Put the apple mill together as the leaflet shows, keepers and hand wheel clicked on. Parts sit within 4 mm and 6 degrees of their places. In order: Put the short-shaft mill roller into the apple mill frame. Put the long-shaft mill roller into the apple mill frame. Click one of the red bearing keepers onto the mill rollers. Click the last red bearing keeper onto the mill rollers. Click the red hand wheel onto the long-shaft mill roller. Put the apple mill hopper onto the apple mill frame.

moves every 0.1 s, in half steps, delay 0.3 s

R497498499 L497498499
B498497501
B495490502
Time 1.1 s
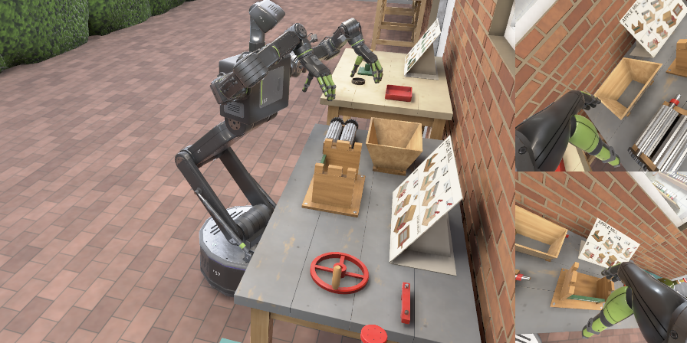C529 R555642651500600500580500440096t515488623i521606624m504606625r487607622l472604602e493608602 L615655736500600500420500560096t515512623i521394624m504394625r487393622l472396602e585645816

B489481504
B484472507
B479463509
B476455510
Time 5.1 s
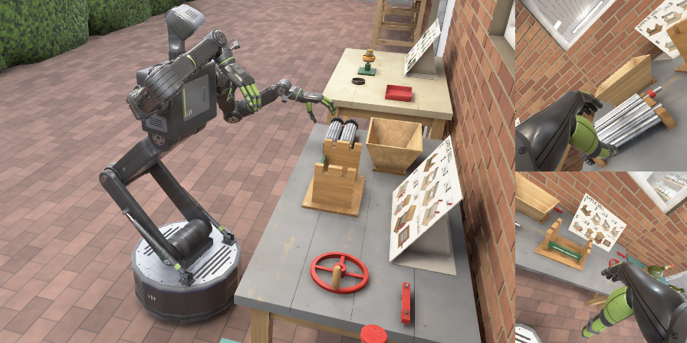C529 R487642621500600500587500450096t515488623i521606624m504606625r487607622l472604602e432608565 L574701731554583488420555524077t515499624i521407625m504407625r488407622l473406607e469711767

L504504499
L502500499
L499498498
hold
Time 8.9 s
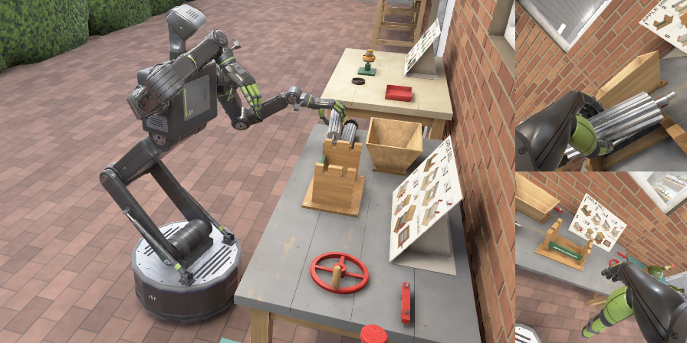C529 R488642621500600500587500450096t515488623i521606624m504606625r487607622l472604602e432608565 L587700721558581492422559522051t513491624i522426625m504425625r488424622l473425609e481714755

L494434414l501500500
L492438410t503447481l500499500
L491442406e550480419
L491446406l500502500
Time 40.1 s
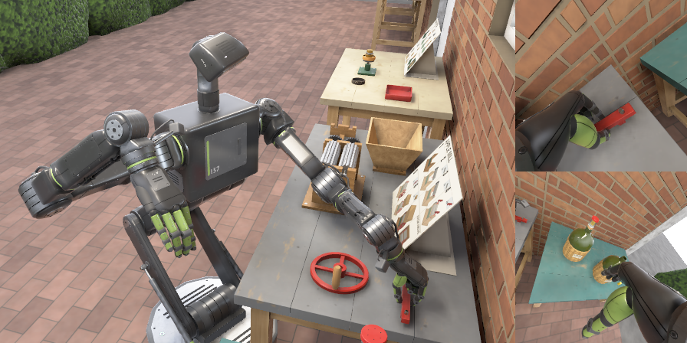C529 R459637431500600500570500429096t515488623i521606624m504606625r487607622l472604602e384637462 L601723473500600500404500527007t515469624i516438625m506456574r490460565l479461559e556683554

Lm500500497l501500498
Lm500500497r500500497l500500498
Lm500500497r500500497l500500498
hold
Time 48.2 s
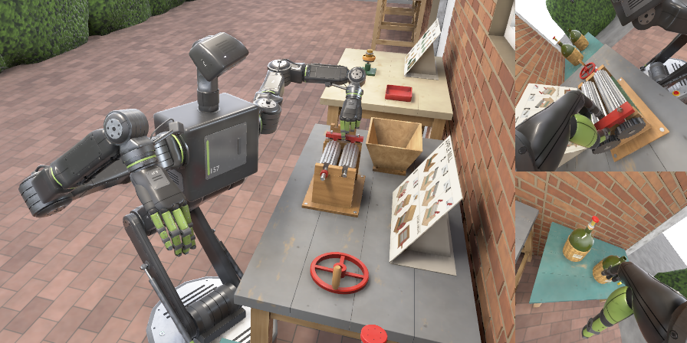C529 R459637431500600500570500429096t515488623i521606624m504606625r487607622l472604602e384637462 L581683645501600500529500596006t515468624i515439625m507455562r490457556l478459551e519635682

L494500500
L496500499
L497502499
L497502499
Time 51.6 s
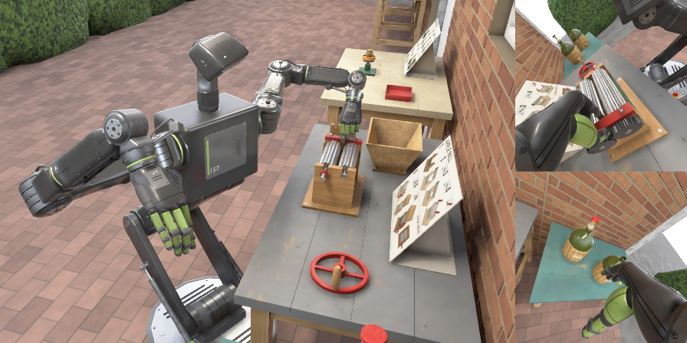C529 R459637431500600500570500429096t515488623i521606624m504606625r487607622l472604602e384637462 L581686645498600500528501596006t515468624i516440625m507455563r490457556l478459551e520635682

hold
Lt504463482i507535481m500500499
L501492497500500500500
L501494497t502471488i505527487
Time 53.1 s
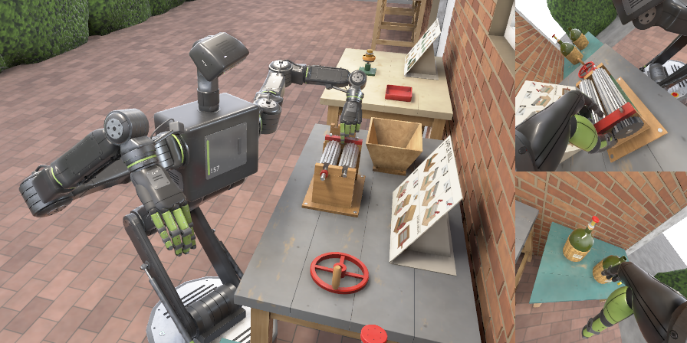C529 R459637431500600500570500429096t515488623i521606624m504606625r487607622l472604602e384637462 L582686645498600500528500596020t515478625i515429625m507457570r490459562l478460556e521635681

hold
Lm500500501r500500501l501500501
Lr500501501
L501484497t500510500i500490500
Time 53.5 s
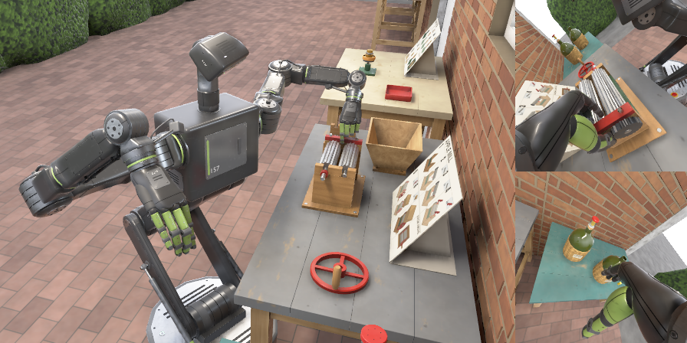C529 R459637431500600500570500429096t515488623i521606624m504606625r487607622l472604602e384637462 L581686646498600500528500596020t515477625i516429625m506457574r490459564l478460558e520635682

L501460497r500501501
L506444492503494501500
L514440485503482501500
L530444476504474501500
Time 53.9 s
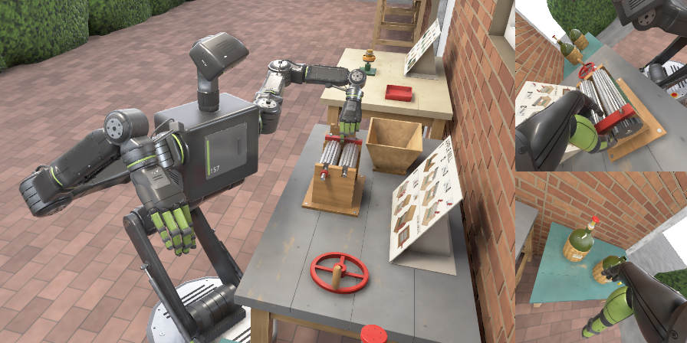C529 R459637431500600500570500429096t515488623i521606624m504606625r487607622l472604602e384637462 L581683646498600500528500596027t515482625i516424625m506456574r490460566l479460559e520635681

L546452466505472503500
L556464465505472503500
L558480471503474501500
L552492477503480501500
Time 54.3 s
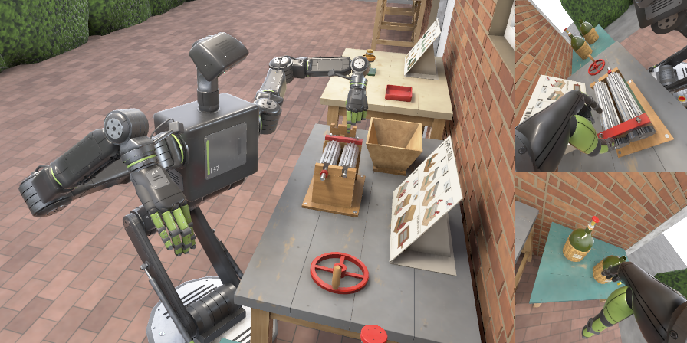C529 R459637431500600500570500429096t515488623i521606624m504606625r487607622l472604602e384637462 L587670641497600503511497599035t515487625i516419625m506456574r490460566l479460559e524631680

L543496482502484499500
L529498486500488500500
L518498490500492500500
L510498493
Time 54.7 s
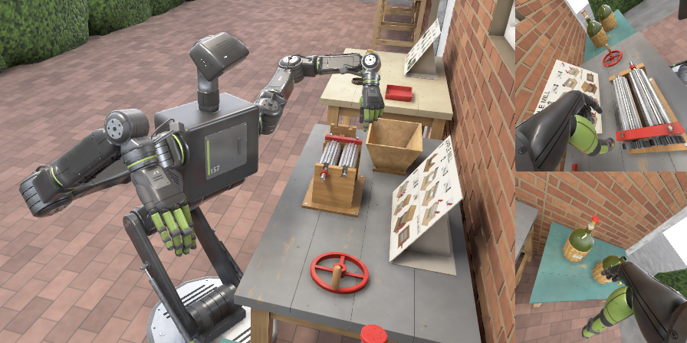C529 R459637431500600500570500429096t515488623i521606624m504606625r487607622l472604602e384637462 L599667636495600505495495600035t515487625i516419625m506456574r490460566l479460559e533629677

L505498496
hold
hold
B500501500
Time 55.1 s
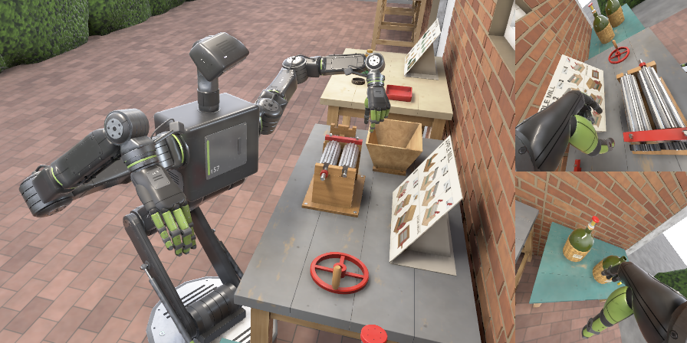C529 R459637431500600500570500429096t515488623i521606624m504606625r487607622l472604602e384637462 L601667635495600505491495600035t515487625i516419625m506456574r490460566l479460559e535630676

B496506500
B491516500
B484528500
B478538500
B474546500
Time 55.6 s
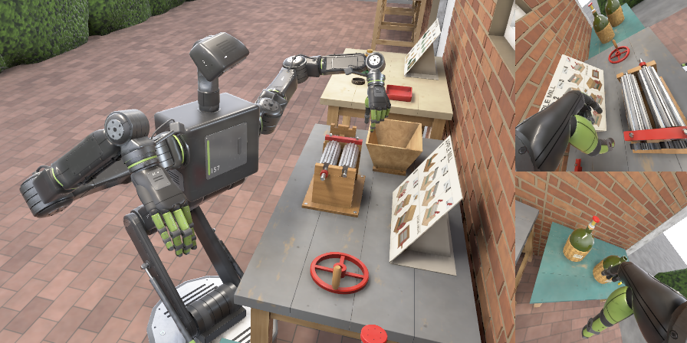C529 R459638433500600500570500429096t515488623i521606624m504606625r487607622l472604602e385637465 L602667637495600505491494599035t515487625i516419625m506456574r490460566l479460559e536630680

B471551501
B470553501
B470552500
B471550500
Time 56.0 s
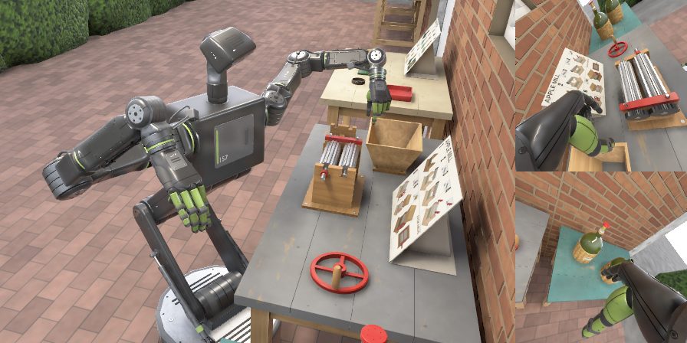C529 R466637456500600500571500429096t515488623i521606624m504606625r487607622l472604602e392637487 L609667660495600505491495599035t515487625i516419625m506456574r490460566l479460559e542630701

B474545500
B479537500
B485528500
B491517500
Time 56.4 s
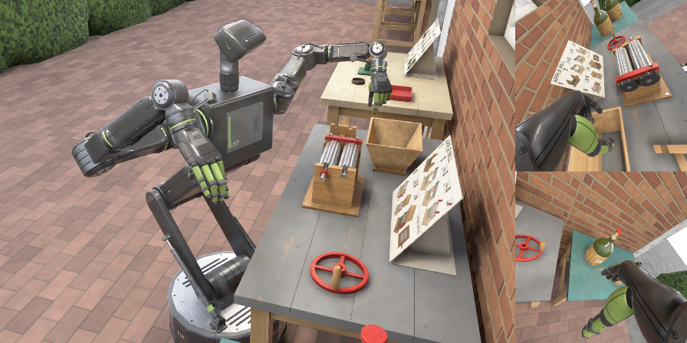C529 R473637481500600499570500429096t515488623i521606624m504606625r487607622l472604602e398637511 L615667685495600504491495600035t515487625i516419625m506456574r490460566l479460559e548630726

hold
hold
hold
hold
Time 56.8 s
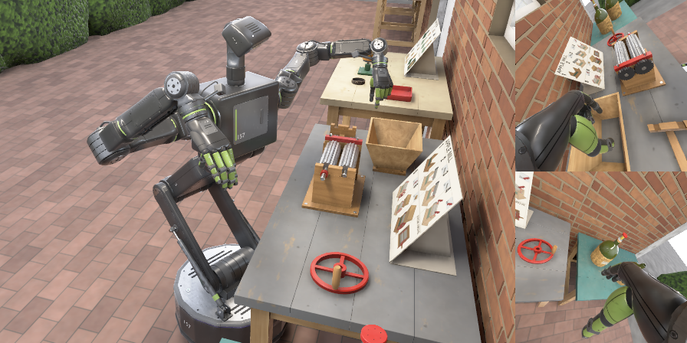C529 R476637490500600499570500429096t515488623i521606624m504606625r487607622l472604602e401637520 L618668694495600504491495600035t515487625i516419625m506456574r490460566l479460559e551629735

hold
hold
hold
hold
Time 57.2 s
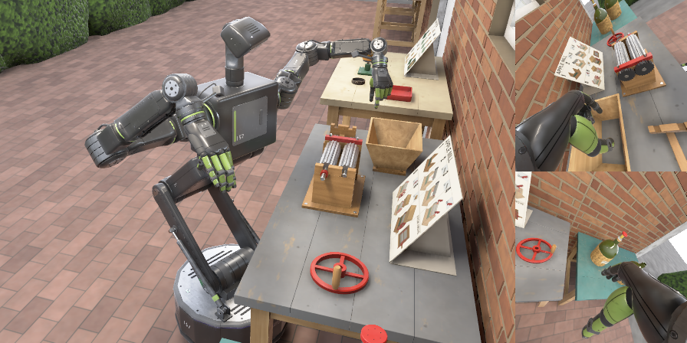C529 R475637489500600500570500429096t515488623i521606624m504606625r487607622l472604602e401637520 L618667693495600505491495599035t515487625i516419625m506456574r490460566l479460559e551630734

L525494492501492497500
L555492487501482497500
L576496482501474497500
L588498480501468496500
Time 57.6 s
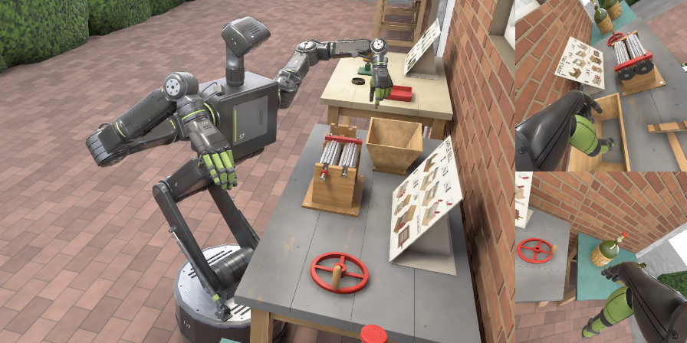C529 R475637489500600500570500429096t515488623i521606624m504606625r487607622l472604602e401637520 L620667693496600505489495599035t515487625i516419625m506456574r490460566l479460559e552630734

L595500476500466494500
L596506472501466496500
L595514468501466496500
L592522466501464496500
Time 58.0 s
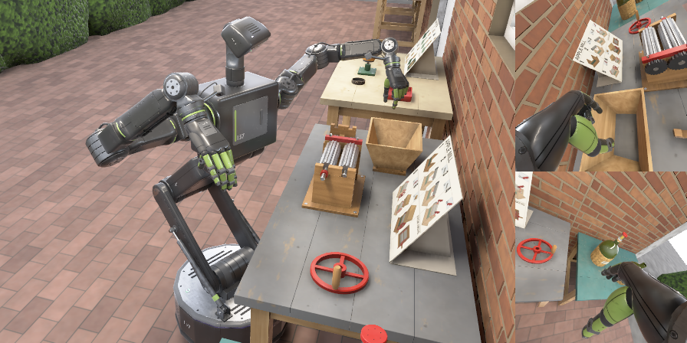C529 R476637489500600500570500429096t515488623i521606624m504606625r487607622l472604602e401637520 L636667690497600504470495595035t515487625i516419625m506456574r490460566l479460559e561631730

L590530465501464497500
L587538462502464499500
L582546459503464501500
L575552459503466501500
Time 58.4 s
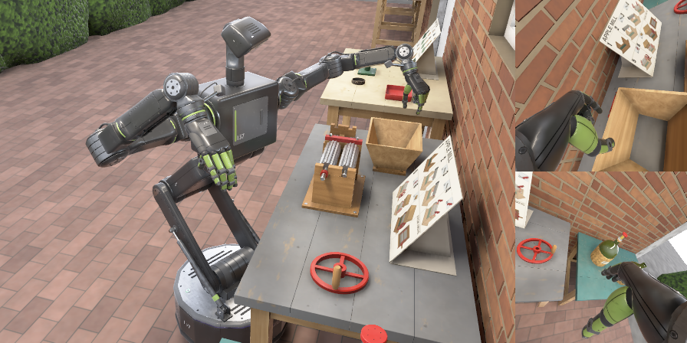C529 R476637489500600500570500429096t515488623i521606624m504606625r487607622l472604602e401637520 L659672682498600504443496582035t515487625i516419625m506456574r490460566l479460559e579642718

L568560455503468503500
L559566454504466505500
L546572454506466505500
L530578457506470506500
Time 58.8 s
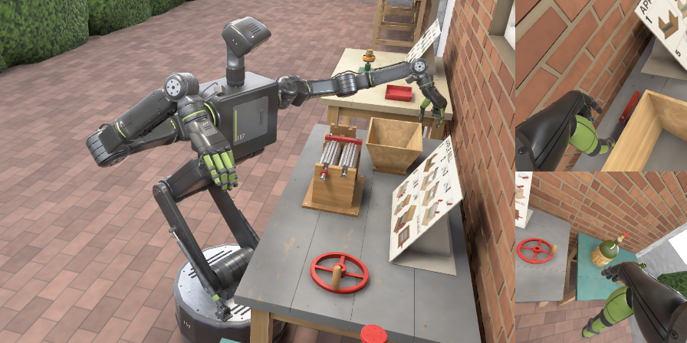C529 R476637489500600500570500429096t515488623i521606624m504606625r487607622l472604602e401637520 L675684673494600504424493565035t515487625i516419625m506456574r490460566l479460559e591655701

L509574463507474508500
L493564473506476506500
L483552480504482507500
L481538487504486507500
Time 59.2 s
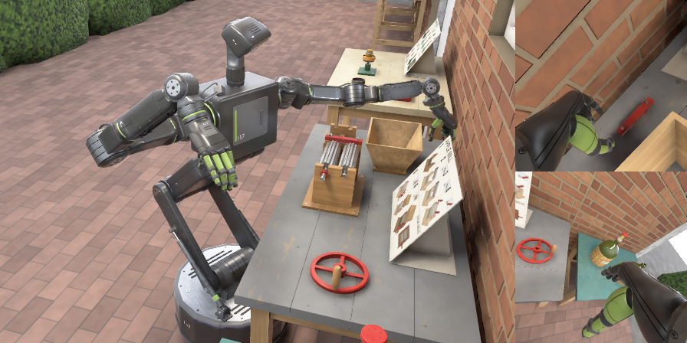C529 R476637489500600500570500429096t515488623i521606624m504606625r487607622l472604602e401637520 L682701664486599506412485545035t515487625i516419625m506456574r490460566l479460559e596661690

L485522492503490503500
L490510495501496502500
L494504500501498502500
hold
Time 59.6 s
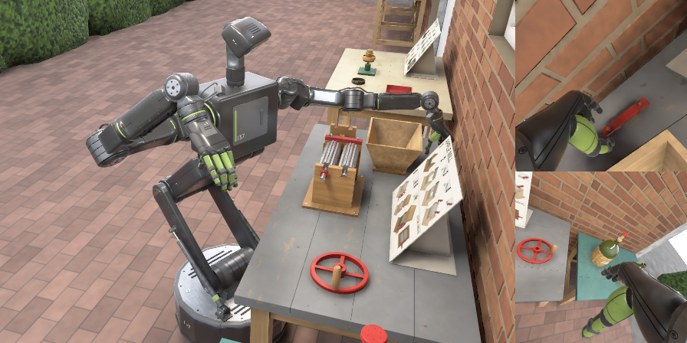C529 R476637489500600500570500429096t515488623i521606624m504606625r487607622l472604602e401637520 L678711661481598507408480534035t515487625i516419625m506456574r490460566l479460559e595665691

L498498501
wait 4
L498496501
hold
L498496501
hold
hold
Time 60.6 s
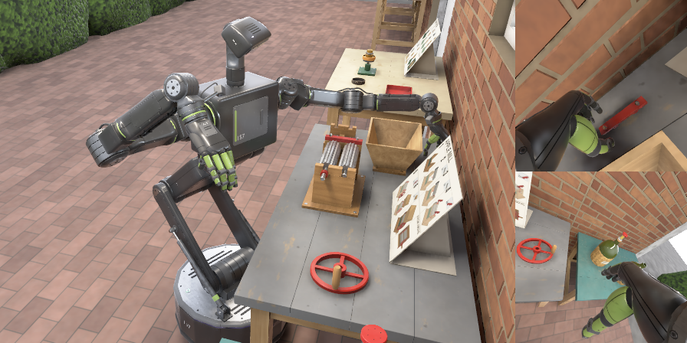C529 R476637489500600500570500429096t515488623i521606624m504606625r487607622l472604602e401637520 L678711660481598507408479533035t515487625i516419625m506456574r490460566l479460559e594665691

L496506489500498500500t500494500i500505500
L495514478500494500500
L493520473500494500500e501504496
L493520473500494500500t500496500i500504500
L495520477500494500500t500496500i500504500
L496524480500496500500t499496500i499504500
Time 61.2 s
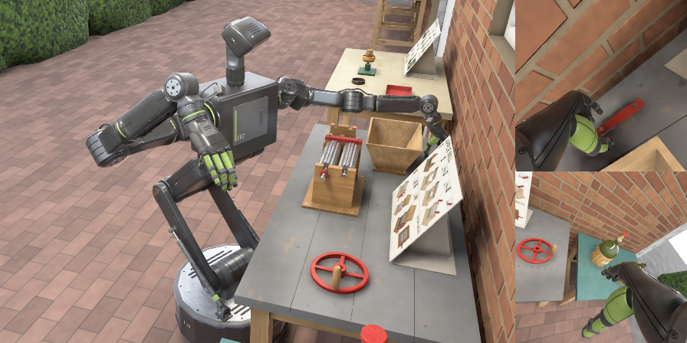C529 R476637489500600500570500429096t515488623i521606624m504606625r487607622l472604602e401637520 L677714657480598506407479531028t515483625i516423625m506456574r490460566l479460559e594666690

L496526489t499496500i499504500
L499526496500498500500t500495500i500504500
L500520500t500495500i500505500
L498514501t500495500i500505500
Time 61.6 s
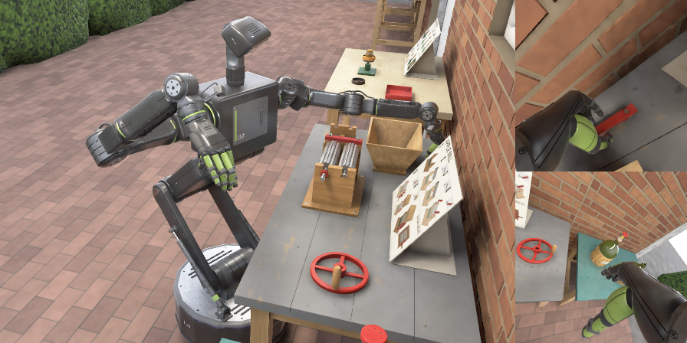C529 R476637489500600500570500429096t515488623i521606624m504606625r487607622l472604602e401637520 L676719652480598506406479528022t515478625i515428625m507456574r490460566l479460559e594668688

L498506501t500495500i500505500
Lt500495500i500505500
L498498501t500495500i500505500
Lt500495500i500505500
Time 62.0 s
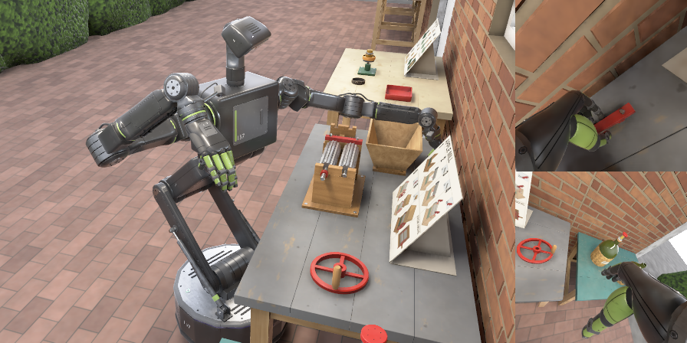C529 R476637489500600500570500429096t515488623i521606624m504606625r487607622l472604602e401637520 L676724652480598506406479527013t515473625i515433625m507456574r490460566l479460559e594670688

Lt500496499i500504499
Lt501489496i502511496m500500498r500499498l500500499
L500494500t502482493i503518493m500500497r500500497l500500497
L500470500498506501500t502480493i503519493m500500497
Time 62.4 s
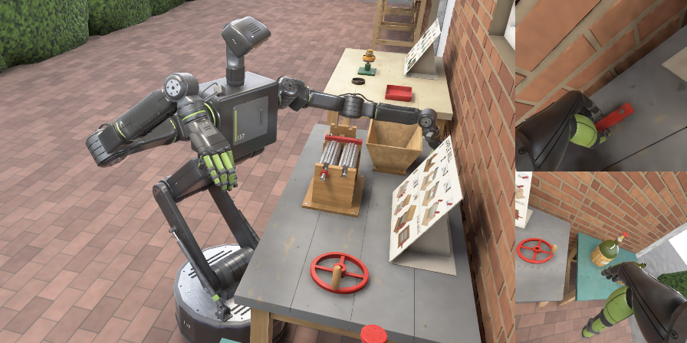C529 R476637489500600500570500429096t515488623i521606624m504606625r487607622l472604602e401637520 L676724652480598506406479527008t515469625i515436626m507456574r490460566l479460559e594670688

L497442497497512503500i503519493m500500497r500500497
L491416492494518506500m500500497r500500497l501499498
L486404483492526509500m500500497l501499498
L479402475490530509500m500500497r500500497l501499498
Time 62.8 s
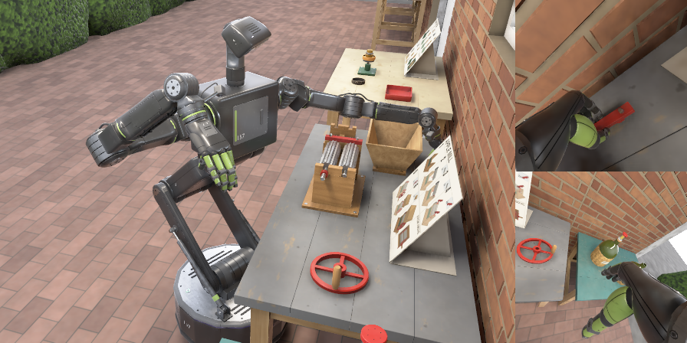C529 R476637489500600500570500429096t515488623i521606624m504606625r487607622l472604602e401637520 L676722652480598506407479529006t515467624i515438625m507456572r490460563l479460557e594669688

L469404468490530509500m500500497l500500498
L457408465492530507500
L447414460492530507500m500500497r500499497l500500498
L439424459490530507500
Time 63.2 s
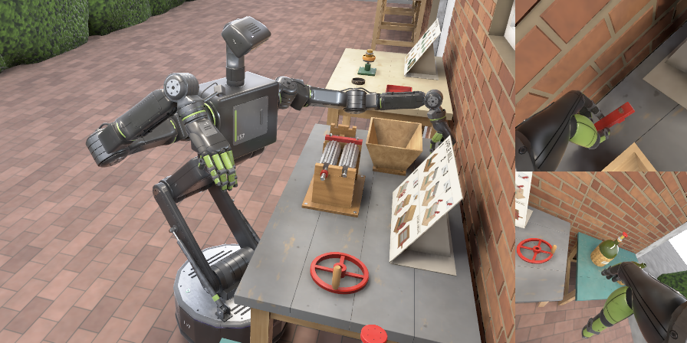C529 R476637489500600500570500429096t515488623i521606624m504606625r487607622l472604602e401637520 L673700648474597504416476549006t515467624i515438625m507456568r490460560l479459554e597661685

L432430457489530506500
L424440459491530505500m500499498r500499499l500499499e495494516
L415448458492530502500
L411456457492530501500
